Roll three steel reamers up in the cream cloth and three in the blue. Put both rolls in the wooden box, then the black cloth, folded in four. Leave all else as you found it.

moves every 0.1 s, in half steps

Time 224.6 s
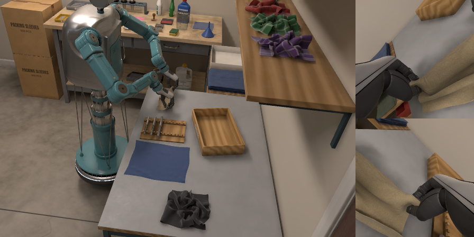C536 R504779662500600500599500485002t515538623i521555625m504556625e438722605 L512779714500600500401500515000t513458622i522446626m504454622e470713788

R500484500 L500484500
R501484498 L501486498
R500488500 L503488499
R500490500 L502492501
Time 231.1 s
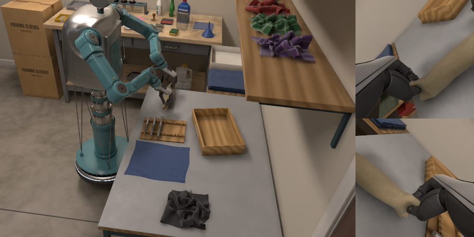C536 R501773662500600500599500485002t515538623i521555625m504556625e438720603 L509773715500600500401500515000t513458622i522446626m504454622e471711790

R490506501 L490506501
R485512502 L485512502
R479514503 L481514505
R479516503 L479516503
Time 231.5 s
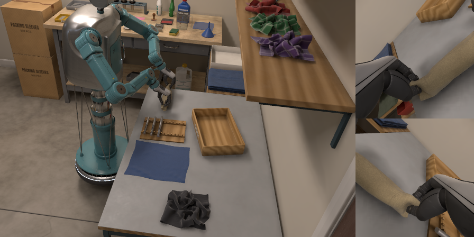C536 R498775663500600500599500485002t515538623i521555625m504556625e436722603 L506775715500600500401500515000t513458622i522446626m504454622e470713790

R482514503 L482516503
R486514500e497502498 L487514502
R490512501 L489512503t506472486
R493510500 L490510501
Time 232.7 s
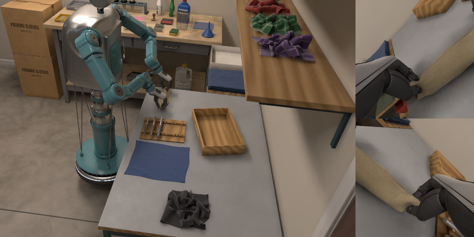C536 R493782663500600500599500485002t515538623i521555625m504556625e433724603 L501782716500600500401500515000t514458623i522446626m504454622e467717791

R499502502 L499506502
hold
hold
hold
R500502500t503526488i499483492m500491496 Lt505476488i497521490m500502498
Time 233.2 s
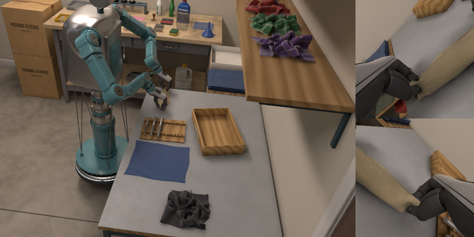C536 R493782663500600500599500485002t515538623i521555625m504556625e433724603 L501782716500600500401500515000t514457623i522446626m504454622e466717791

Rt501508496i500498497m500503498 Lt503494497i498504497m500491501
Rt500487501i500515500m500516500 Lt501517502i499486500m500479504
Rt500479502i500520501 Lt502526502i500480499m499475503
Rt500476502i500520501m500516501 Lt502528501i500478499m500483501
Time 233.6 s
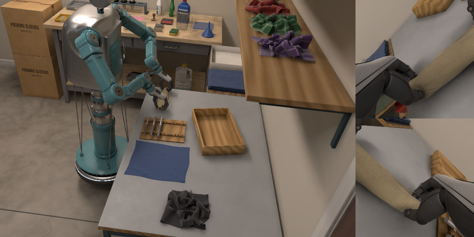C536 R493783663500600500599500485024t515529624i521568625m504568625e433725603 L501783716500600500401500515021t515470624i521434626m504435626e466717791

Rt500487500i500509500 Lt501517500i500488500m500489500
Rt500496500m500504500 Lt500504500i500496500
Li500501500
Rt500501500 Lt500497500
hold
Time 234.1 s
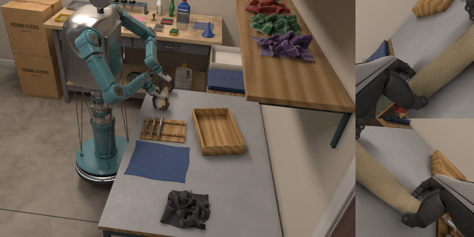C536 R493783663500600500599500485044t515517624i521576625m504576625e433725603 L501783716500600500401500515044t516483624i521424625m504424626e466717791

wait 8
L499500502
R499500497 L500500504
R499498494 L500498507
R498496492 L502498508
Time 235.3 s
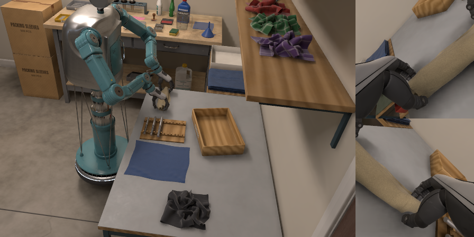C536 R493783663500600500599500485044t515517624i521576625m504576625e433724602 L501782717500600500401500515044t516483624i521424625m504424626e466717791

R499496490 L502496508
R499496490 L502494508
R500492493 L501492506e506488506
R500486493 L501488506
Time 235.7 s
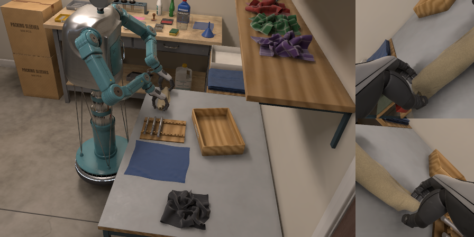C536 R493781661500600500599500485044t515517624i521576625m504576625e432723601 L501781718500600500401500515044t516483624i521424625m504424626e466715793

R501480494 L501480506
R500472496 L504472505
R500466496 L505466503
R501464494 L503464502
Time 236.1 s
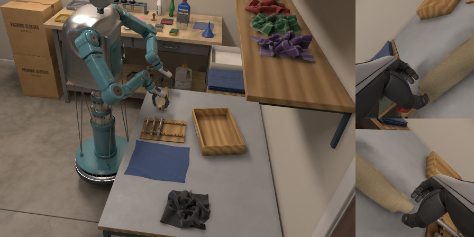C536 R493777660500600500599500485044t515517624i521576625m504576625e432722599 L502777719500600500401500515044t516483624i521424625m504424626e467712795

R503464495e511482490 L503462502
R502466497 L503466502
R501472498 L503472502
R501480498 L502480501
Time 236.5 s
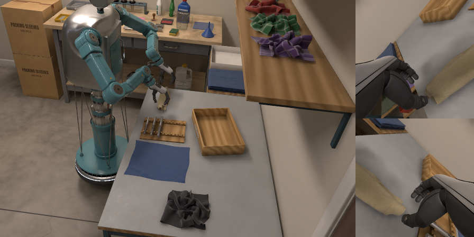C536 R493769659500600500599500485044t515517624i521576625m504576625e434719597 L502769720500600500401500515044t516483624i521424625m504424626e469710796

R501488498 L500488500
L500496500
hold
hold
hold
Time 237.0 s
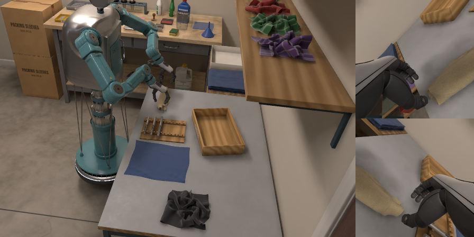C536 R493767659500600500599500485044t515517624i521576625m504576625e434718597 L502767720500600500401500515044t516483624i521424625m504424626e469709796

B500498500
B500493500
B500485500
B500477500
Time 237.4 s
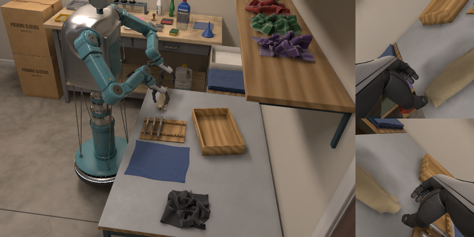C536 R493767654500600500599500485044t515517624i521576625m504576625e434718594 L502767716500600500401500515044t516483624i521424625m504424626e468709793

R499500497 B501469500
B501462500
B501456500
B500451500
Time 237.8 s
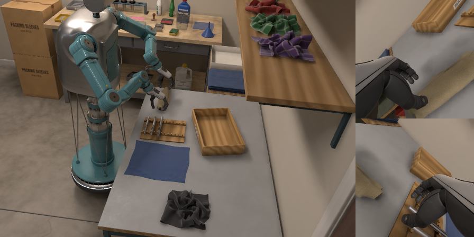C536 R491767640500600500599500485044t515517624i521576625m504576625e432718578 L500767701500600500401500515044t516483624i521424625m504424626e466709777

B500445500
B501440500
B501437500
B501434500
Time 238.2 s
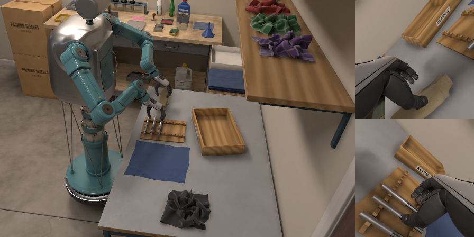C536 R487767610500600500599500485044t515517624i521576625m504576625e428718552 L496767671500600500401500515044t516483624i521424625m504424626e463709751

B501432500
B501430500
B501430500
B501430501
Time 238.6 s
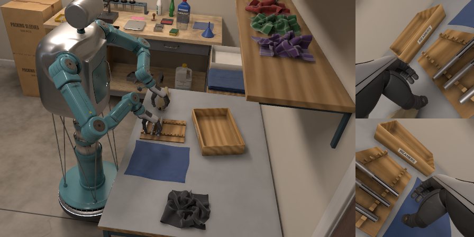C536 R483767579500600500599500485044t515517624i521576625m504576625e424718522 L492767640500600500401500515044t516483624i521424625m504424626e459709721

B501432501
B501434500
B501437500
B501441500
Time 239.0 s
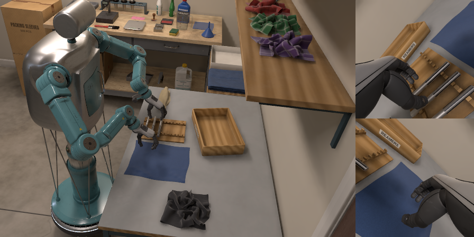C536 R479767551500600500599500485044t515517624i521576625m504576625e420718492 L488767612500600500401500514044t516483624i521424625m504424626e455709692

B501446500
B500451500
B500457500
B501463500
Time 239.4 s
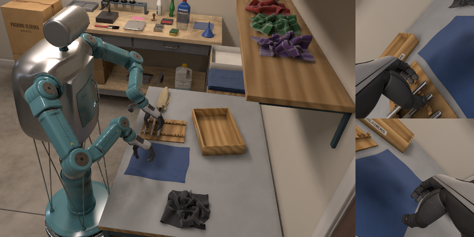C536 R476767530500600500599500485044t515517624i521576625m504576625e417718470 L485767591500600500401500514044t516483624i521424625m504424626e451709670

B501470500
B500478500
B500486500
B500493500
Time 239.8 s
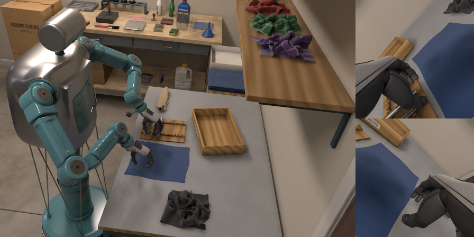C536 R475767521500600500599500485044t515517624i521576625m504576625e416718460 L484767582500600500401500514044t516483624i521424625m504424626e450709659

hold
hold
hold
hold
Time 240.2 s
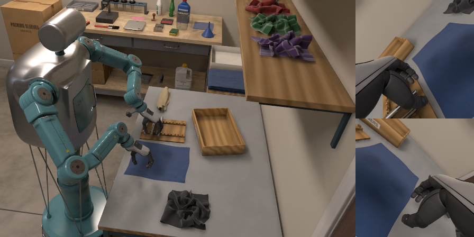C536 R475767522500600500599500485044t515517624i521576625m504576625e416718460 L484767583500600500401500514044t516483624i521424625m504424626e450709659

R499500494t500501500i500499500m500499500 L503500507m500502500
R496500488t500505500i500495500m500495500 L507500519t500494500i500506500m500506500
R492498479500498500500 L512502533500498500500t500490500i500510500
R490498470t500504500i500496500m500495500 L515504544t500496500i500504500m500506500
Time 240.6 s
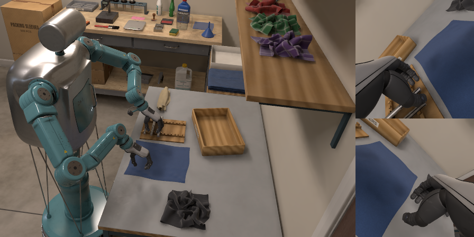C536 R474767518500600500599500486035t516521624i521572625m504572625e414717457 L486767588500600500401500514031t516476624i521431625m504429626e449708662

R489498465500498500500t499500500i499500500m500499500 L519504552500498500500t500496500i500504500m500505500
R486498461500498500500t500508498i500495499m500497499 L521504558500496500500t499500500i500501500m500501500
R488496459t500501500i500499500m500499500 L522504559t500492498i500506499m500502499
R488498459500498500500t500504500i500497500m500498500 L522504556500498500500t500499500i500501500m500501500
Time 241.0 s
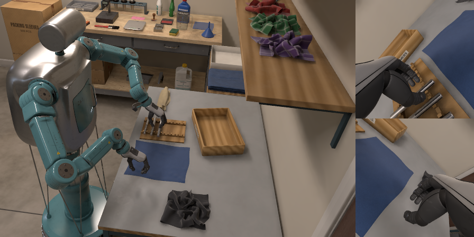C536 R471766510501600500599499487029t515525624i521569625m504569625e409714451 L490768600500600500401500512024t515472624i521434625m504433625e444704670

R488498467500496500500t501511498i500493499m500496499 L517506548500498500500t500496499i500502499m500502499e485478528
R487498471t500501500i500499500m500499500 L514508539500498500500t501489498i499506499m500505499
R489500477501498503500t500496501i500502501m500501501 L510508530500498500500t500500501i500499500m500501500
R490500482i500504501 L510510522t500495499i500503500m500502500
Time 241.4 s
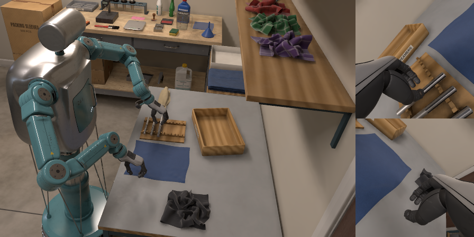C536 R468766504500600500599500489027t515527624i521568625m504568625e404710446 L493770607500600500401500510017t516468623i521436624m504436625e442701675

R492500486500496500500 L509514520t499506501i500496501m500497500
R492500486m500501500 L507518516m500498501
R492500486500498500500 L503520514i500497501
R493500489500498500500 L504522512500498500500
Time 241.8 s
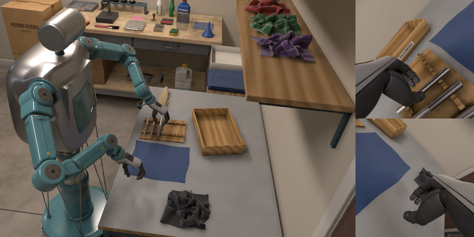C536 R467766501500600500600500491030t515525625i521569625m504569626e401708443 L494773610500600500401500510023t515472624i521434625m504434626e440701676

R494502491 L504520509
R495502492500498500500 L501518506
R496500495 L499518502
L500518500
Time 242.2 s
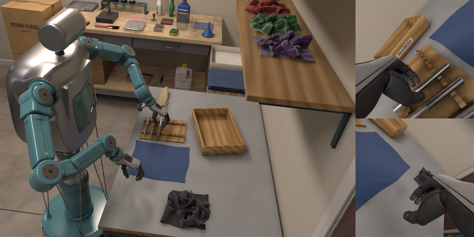C536 R466766500500600500600500493030t515524625i521569625m504569626e399707442 L494778612500600500400500510024t515472624i521434626m504434626e439703676

R499500497 L500518500
R499500497 L500516500
R499500497 L500512500
L500508500
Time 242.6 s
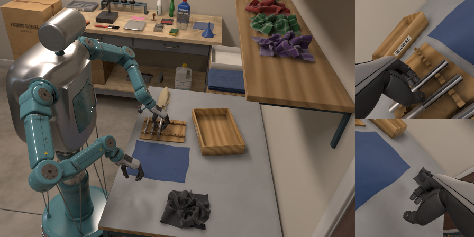C536 R466766499500600500600500493030t515524625i521569625m504569626e399707442 L495781612500600500400500509024t515472624i521434626m504434626e439704675

hold
L500502500
hold
hold
Lt500498501i500503500m500504500
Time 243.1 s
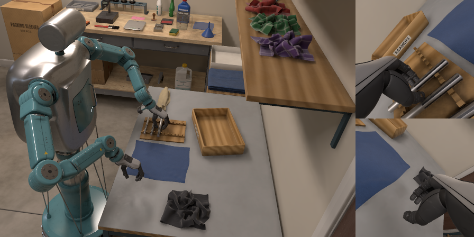C536 R466766499500600500600500493030t515524625i521569625m504569626e399707442 L494781612500600500400500510024t515472624i521434626m504434626e439705675

Lt500496501i500506500m500506500
Lt500495500m500506499
Lt500494500i500506500m500506500
Lt500494500i500506500m500505500
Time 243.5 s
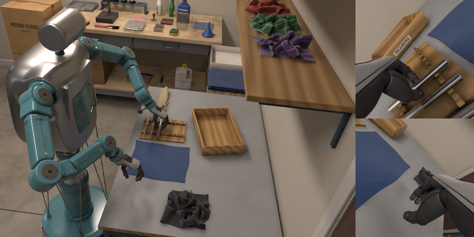C536 R466766499500600500600500493030t515524625i521569625m504569626e399707442 L495781612500600500400500510011t515467625i521440626m504441626e439705675

Lt500495500m500500499
Lt501496498i500504498m500502498
Lt501489495i500508496m500505497
Lt502485494i499511495m500507497
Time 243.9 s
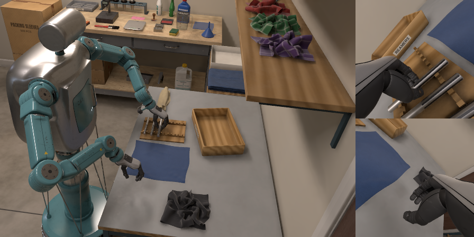C536 R466766499500600500600500493030t515524625i521569625m504569626e399707442 L495782612500600500400500510007t515464624i521443625m504442625e439705675

R498500499 Lt502482493i499512495m501507497
Lt503476490i499516493m501509496
Lt503475489i499518493m501510496
Li499514494
